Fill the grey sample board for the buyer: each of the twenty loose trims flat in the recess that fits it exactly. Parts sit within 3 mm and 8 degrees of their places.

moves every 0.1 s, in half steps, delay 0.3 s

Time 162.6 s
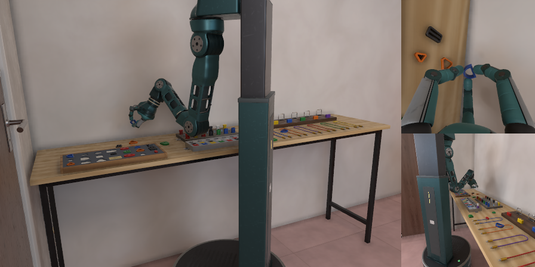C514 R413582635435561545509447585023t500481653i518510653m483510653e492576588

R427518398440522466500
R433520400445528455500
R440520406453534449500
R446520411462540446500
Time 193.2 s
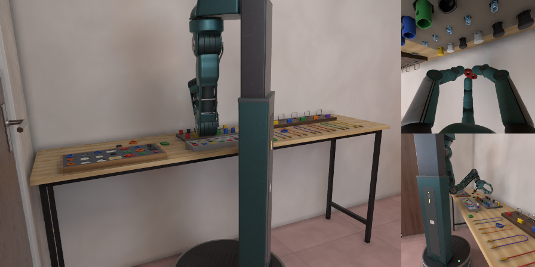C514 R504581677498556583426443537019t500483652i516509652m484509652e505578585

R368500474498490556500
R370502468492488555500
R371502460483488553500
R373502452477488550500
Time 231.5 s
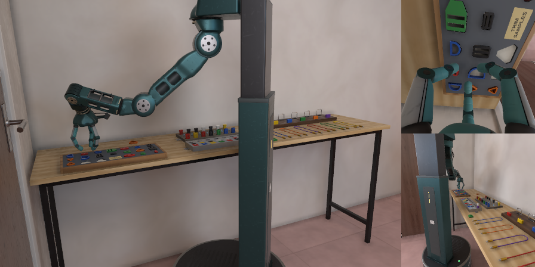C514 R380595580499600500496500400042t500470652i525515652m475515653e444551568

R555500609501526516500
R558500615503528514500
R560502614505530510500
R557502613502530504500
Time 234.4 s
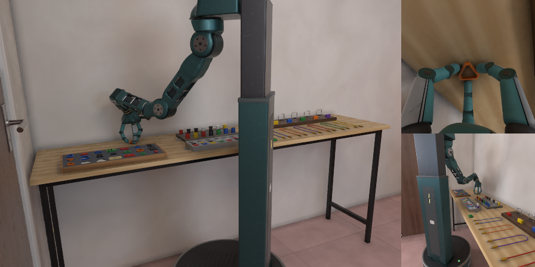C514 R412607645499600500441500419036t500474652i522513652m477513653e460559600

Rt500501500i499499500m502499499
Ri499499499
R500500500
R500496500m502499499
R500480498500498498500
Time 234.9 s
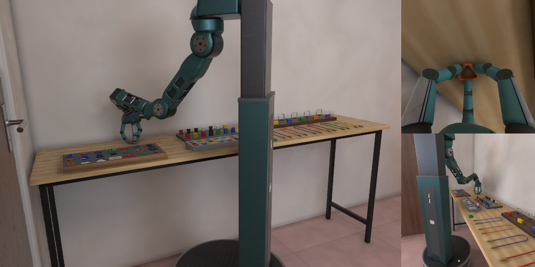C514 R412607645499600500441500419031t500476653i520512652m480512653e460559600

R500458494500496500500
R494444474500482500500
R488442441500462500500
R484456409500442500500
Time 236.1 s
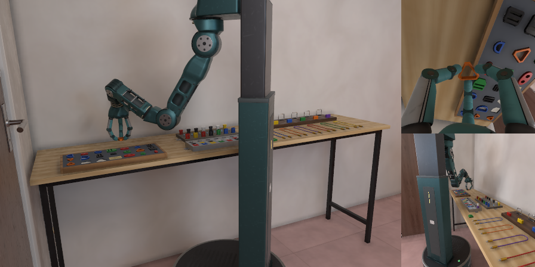C514 R405593606500600501528501404031t500476653i521512652m480512652e467568580

R481502395500428500500
R479500395500428500500
R479500395498428500500
R482502407498436500500
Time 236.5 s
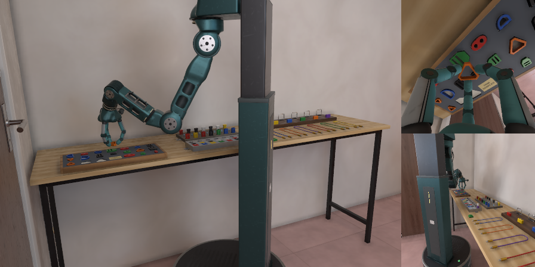C514 R401594584500600501573500431031t500476652i521512652m480512652e470570573

R485506425498448500500
R491506450498466500500
R495502478498484500500
hold
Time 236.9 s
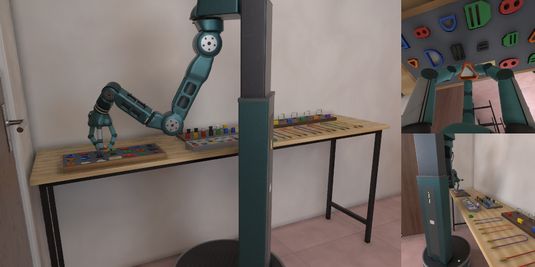C514 R397594565500600501596500471031t500476652i521512652m480512652e470570568

R500500502
hold
hold
R500516500
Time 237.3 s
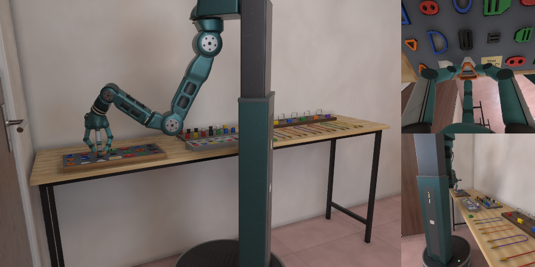C514 R396594562500600500598500478031t500476652i521512652m480512652e470570567

R500532500
R502534500
R502524500
R500514500
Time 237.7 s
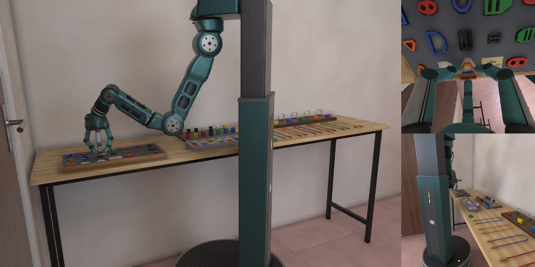C514 R396598562500600500598500478031t500476652i521512652m480512652e471571568

R500508500
R500504500
hold
hold
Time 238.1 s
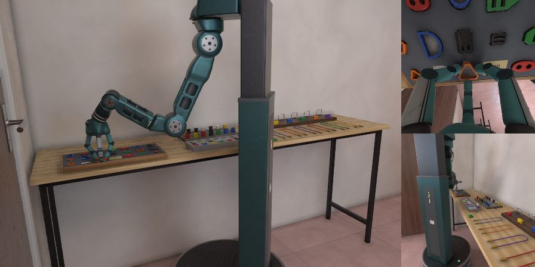C514 R396601562500600500597500478031t500476652i521512652m480512652e473571568

Rm501499500
Rt500501500i500499500m501500500
Rt500499500i501500500m499500500
Rt500498500i501501500m499501500
Rt500497500i502501500m498501500
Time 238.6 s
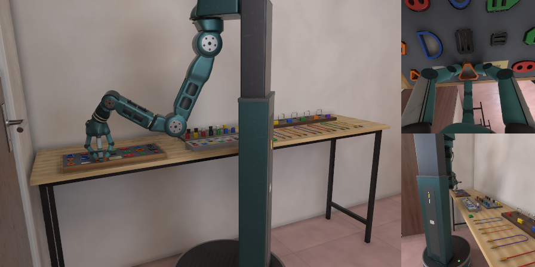C514 R396601562500600500597500478031t500476652i521512652m480512653e473572568

Rt500497500i503502500m497502500
Rt500495500i505503500m494503500
hold
Rm495503500
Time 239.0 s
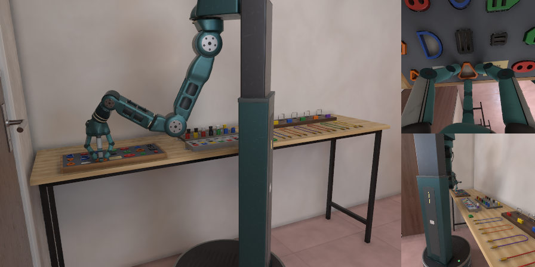C514 R396601562500600500597500478036t500473652i523513652m478513653e473572568

hold
R500496500m495503501
R502472502
R507446510500504502500m499501500
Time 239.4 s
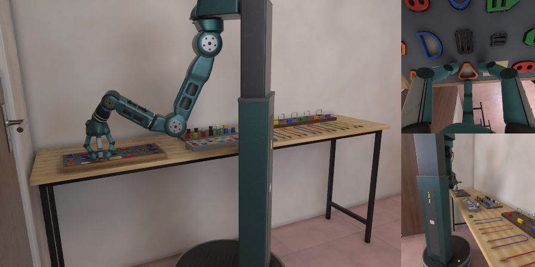C514 R396601562500600500597500478044t500469652i527515652m474515652e473572568

R525434540500516504500m501499500
R549438577500530504500
R569454602498540504500
R575470611498546504500
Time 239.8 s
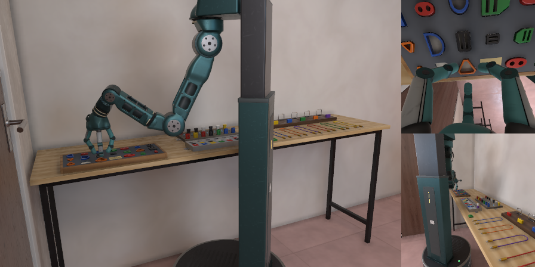C514 R398592565498600500596502473046t500469652i527515652m472516652e471571568

R580484615500552504500
R582492615502554504500
R586498615502556504500
R587500613502560504500
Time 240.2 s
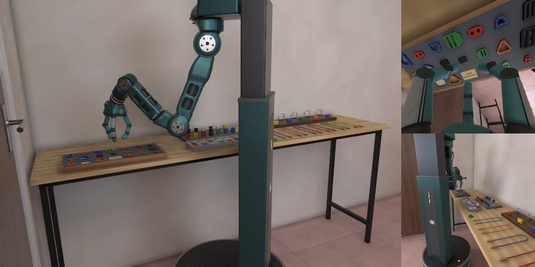C514 R413585587494600500583505445045t500469652i527515652m473516652e478574575

R591500608502562504500
R595500606502564504500
R599502600502564504500
R604502595502566504500
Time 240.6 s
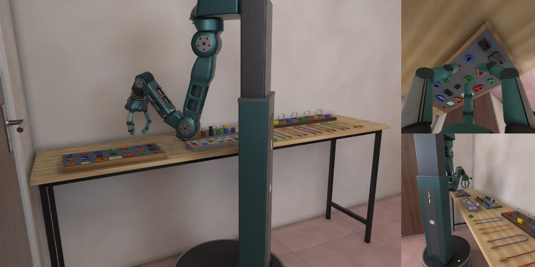C514 R431584610491600503553508416045t500469652i527515652m473516652e488577580

R610502591504568504500
R614502585504570504500
R619502574504570504500
R625502566504572504500
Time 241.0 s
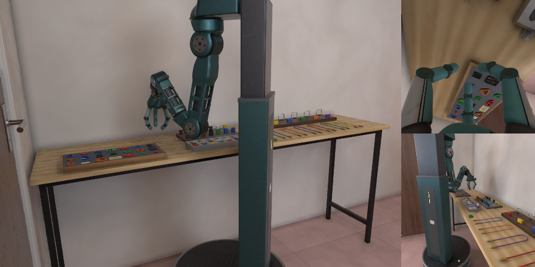C514 R452585630490599508510509401045t500469652i527515652m473516652e496578582

R630502556504572504500
R633500547504572502500
R637502535506572502500
R638502527506572502500
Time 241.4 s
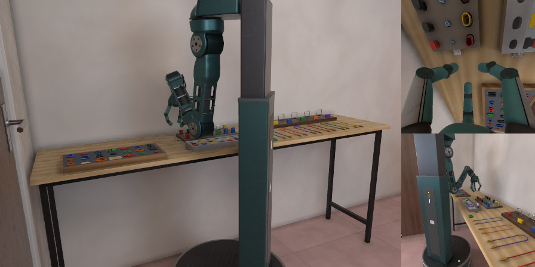C514 R477585644492599515460511409045t500469652i527515652m473516652e501578583

R639502515506572502500
R641500509504570502500
R642502499504570500500
R642502493504570500500
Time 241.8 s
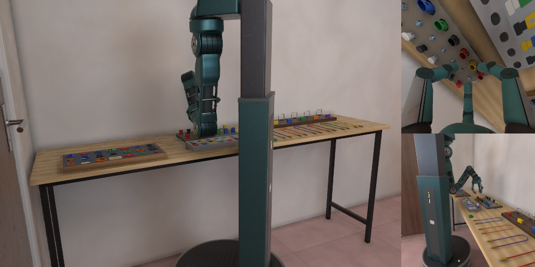C514 R505585650498598521421511440045t500469652i527515652m473516652e505578584

R639502487504568500500
R641500483504566500500
R639502479502564500500
R641508475500562502500
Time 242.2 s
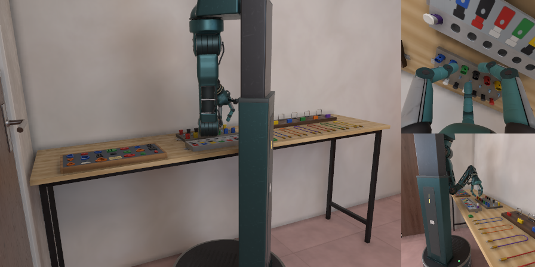C514 R534585649507597523402510484045t500469652i527515652m473516652e509578587

R639514473496558504500
R636520471492554507500
R632534471487550513500
R624548472481546519500
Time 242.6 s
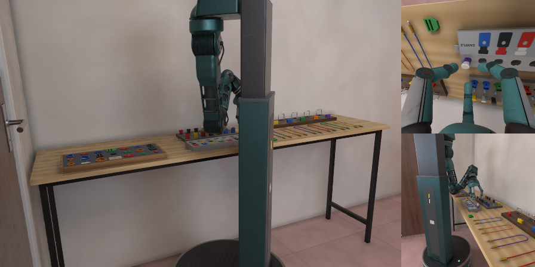C514 R563586644513597518404508527045t500469652i527515652m473516652e517576594

R593558480481534519500
R557560488483520517500
R524542494491508511500
hold
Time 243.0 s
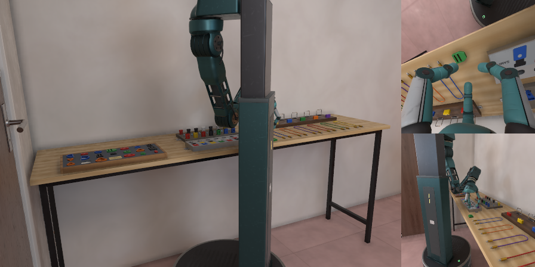C514 R587595638504600504417501555045t500469652i527515652m473516652e532571602

hold
hold
R500520502
R500538502
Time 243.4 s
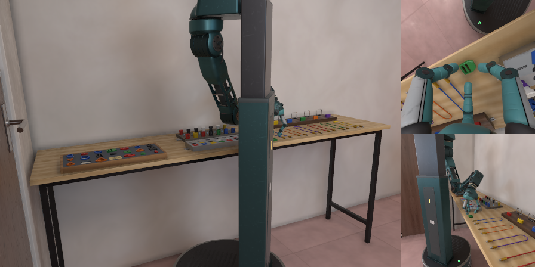C514 R589600637499600500419499558045t500469652i527515652m473516652e535569603

R500538500
R500526500
R500514500
hold
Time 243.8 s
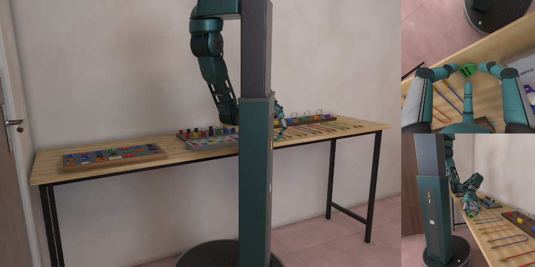C514 R590606637499600500419500558045t500469652i527515652m473516652e533570601

hold
Rt500504500i497498500m504498500
hold
Rt500504500
Rt500504500i497498500m504498500
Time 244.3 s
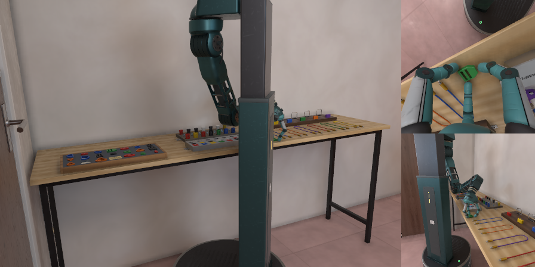C514 R590607637500600501418500558045t500470652i527515652m473516652e533570601

Rt500504500i497498500m504498500
Rt500504500m504498500
Rt500499500i501500500m501500500
Rt500501499i499499499m502499499
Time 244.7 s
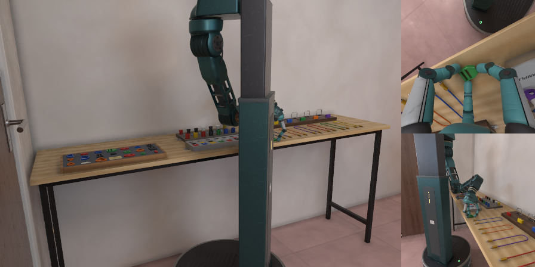C514 R590607637500600501418500558036t500475653i523513652m477513653e533570601

R498502500
R498498500t500501500i499499500
R498480500m501499500
R498454500502498498500
R478430503507494490500
R443416510517484477500
R407424516522474472500
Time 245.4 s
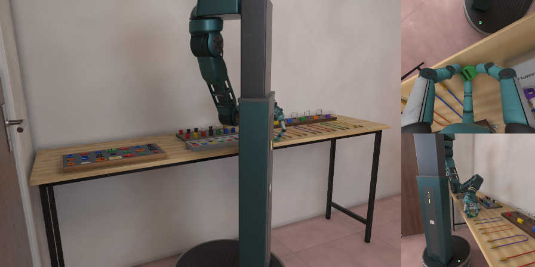C514 R589605637500600500418500558036t500474652i523513652m477513652e533570602

R381442520523466476500
R367462523517458483500
R363476523513454489500
R363486523508450493500
